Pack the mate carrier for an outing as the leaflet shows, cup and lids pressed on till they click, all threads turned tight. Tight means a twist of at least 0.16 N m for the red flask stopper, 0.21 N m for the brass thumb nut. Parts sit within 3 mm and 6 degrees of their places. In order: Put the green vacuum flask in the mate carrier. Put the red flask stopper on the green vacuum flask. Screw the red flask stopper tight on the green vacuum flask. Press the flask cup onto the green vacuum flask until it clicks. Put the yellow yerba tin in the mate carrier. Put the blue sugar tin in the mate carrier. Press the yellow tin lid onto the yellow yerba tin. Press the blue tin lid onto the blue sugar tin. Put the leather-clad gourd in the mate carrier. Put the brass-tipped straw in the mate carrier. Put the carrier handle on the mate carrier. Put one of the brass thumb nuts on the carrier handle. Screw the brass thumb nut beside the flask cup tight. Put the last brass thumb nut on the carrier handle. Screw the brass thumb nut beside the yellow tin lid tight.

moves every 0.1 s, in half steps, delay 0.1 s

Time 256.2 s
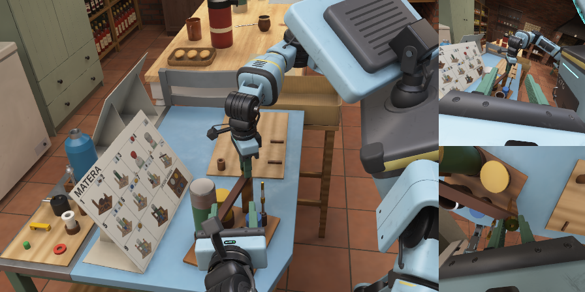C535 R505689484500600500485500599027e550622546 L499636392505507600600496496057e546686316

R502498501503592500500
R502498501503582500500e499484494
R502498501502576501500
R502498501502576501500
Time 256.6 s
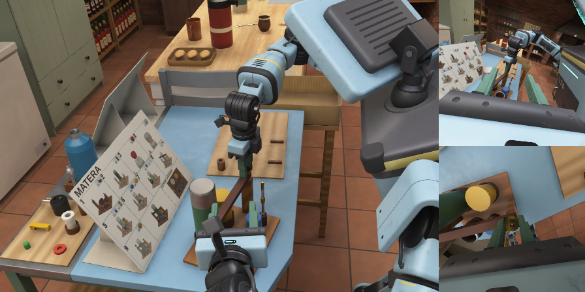C535 R505689484500600500553500585027e550619545 L499636392505507600600496496057e546686316

R502498501502576501500
R500498503502578501500e501484493
R500498503500578500500
R502500501500574500500
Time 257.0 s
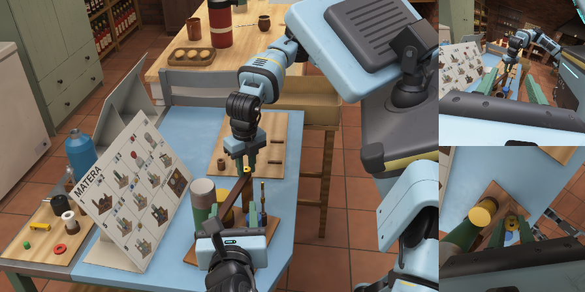C535 R505689484499600500590501544028e551617544 L499636392505507600600496496057e546686316

R502500501501546498500
R502500501501516498500
hold
hold
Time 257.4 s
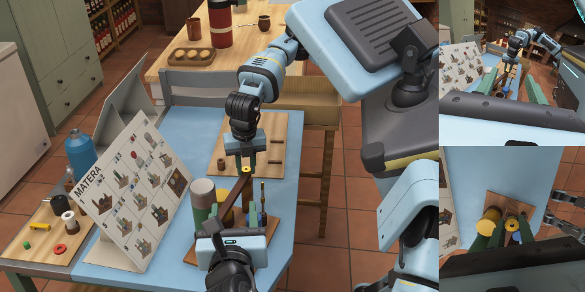C535 R506689485499600501599500511026e551616543 L499636392505507600600496496057e546686317

R500500500500502500512
hold
hold
hold
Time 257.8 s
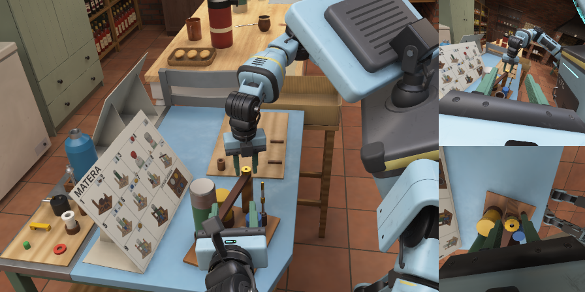C535 R506689485500600501599500510038e551616543 L499636392505507600600496496057e546686317

hold
hold
R500486500
R502470501500498500500
R501446508504482501500
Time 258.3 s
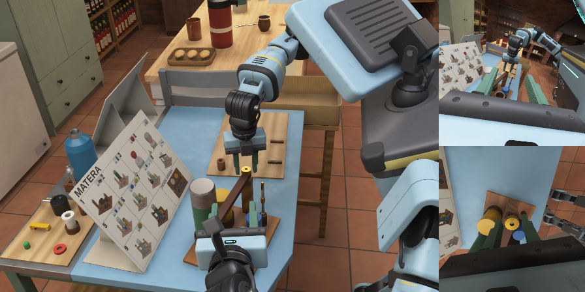C535 R506687485499600501599501510038e551615543 L499636392505507600600496496057e546686317

R501430521512462502500e518460499
R503432551517444504500
R507442575519430508503
R512448578518424512500
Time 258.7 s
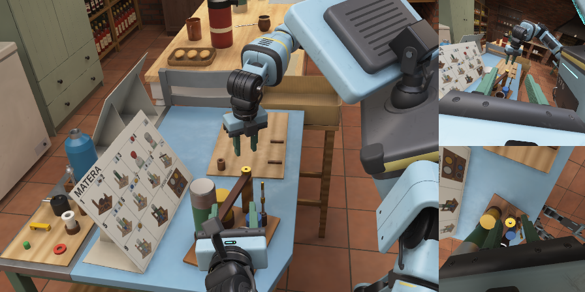C535 R506672495493599511587501549041e558607548 L499636392505507600600496496057e546686316

R516450569519424515507
R522448556518424517500e572488555
R529446544515424517506e580494556
R540446524509424520500e586508559
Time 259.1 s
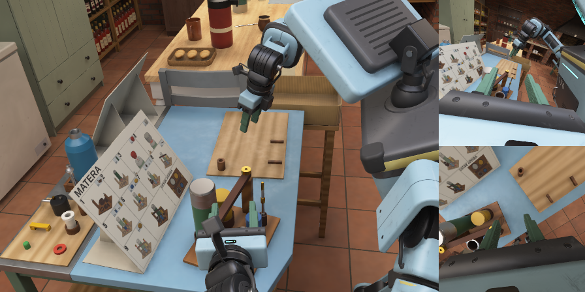C535 R510661507475596514551501586054e570606557 L499635392505507600600496496057e546686316

R549448506507424521506e586516553
R556452481504424524500
R562464455500426523507e561538539
R560476438498432519500e539538528
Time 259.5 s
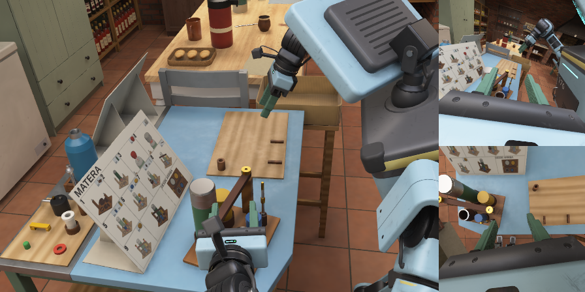C535 R522651506454589497495501600067e588609569 L499636392505507600600496496057e546686316

R552486434495442516503e527522514
R537494447494460511500e515512507
R523498465496478505500
R509500482499490502500
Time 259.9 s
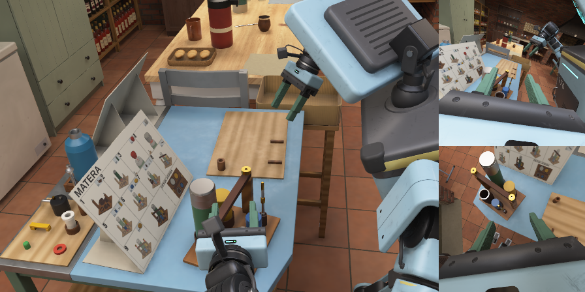C535 R532648494449583477459500591070e595614574 L499636392505507600600496496057e546686316

hold
hold
R500500500498500499500
hold
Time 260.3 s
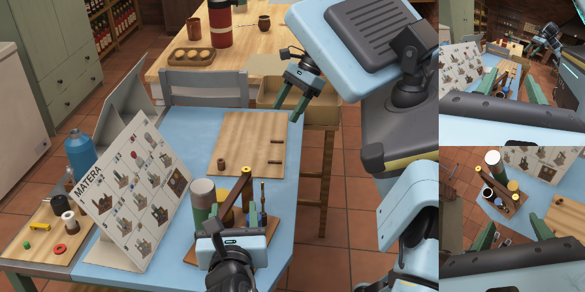C535 R533648492449582475456500590070e595614574 L499636392505507600600496496057e546686316

hold
hold
hold
hold
